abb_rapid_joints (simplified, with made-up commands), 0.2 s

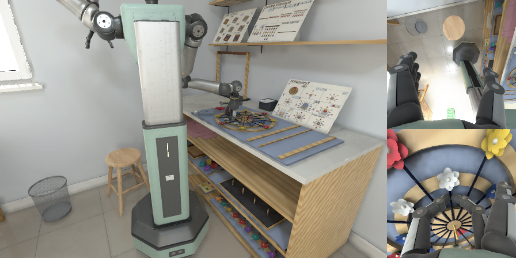R joints 27 -12 131 116 -39 -96 -82, 71 -488 834, 18 -3 -98, 97 -15 18, 0, tips 0 -11 145, 23 90 139, 0 6 146, -23 91 138. L joints 161 52 -139 121 -84 39 -127, 410 330 1315, 0 0 -100, 0 -100 0, 126, tips 0 76 145, 23 -74 147, 0 -74 147, -23 -74 147. Torso joints 888. Base. Camera -1142 111 1308, 89 -24 -38, -26 -96 -2
T_ROB_R: MoveAbsJ [27.2,-11.5,131.1,115.7,-39.5,-96.5,-82.2], v10, fine, tool0;
T_ROB_R: g_MoveTo 0.0;
T_ROB_R: Set_thumb [0.0,-11.1,144.6];
T_ROB_R: Set_index [23.0,89.8,139.4];
T_ROB_R: Set_middle [0.0,6.5,146.2];
T_ROB_R: Set_ring [-23.0,91.4,138.4];
T_ROB_L: MoveAbsJ [161.2,51.9,-138.7,120.9,-83.7,39.0,-126.8], v10, fine, tool0;
T_ROB_L: g_MoveTo 126.1;
T_ROB_L: Set_thumb [0.0,75.7,144.9];
T_ROB_L: Set_index [23.0,-74.0,146.6];
T_ROB_L: Set_middle [0.0,-74.0,146.6];
T_ROB_L: Set_ring [-23.0,-74.0,146.6];
Set_torso [887.7];
Set_base [0.0,0.0,0.0];

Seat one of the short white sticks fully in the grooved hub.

T_ROB_R: MoveAbsJ [26.9,-11.4,130.8,115.5,-39.4,-96.5,-82.0], v10, fine, tool0;
T_ROB_R: Set_thumb [0.0,-5.2,142.1];
T_ROB_R: Set_index [23.0,86.8,141.4];
T_ROB_R: Set_middle [0.0,-3.6,141.5];
T_ROB_R: Set_ring [-23.0,89.4,140.4];
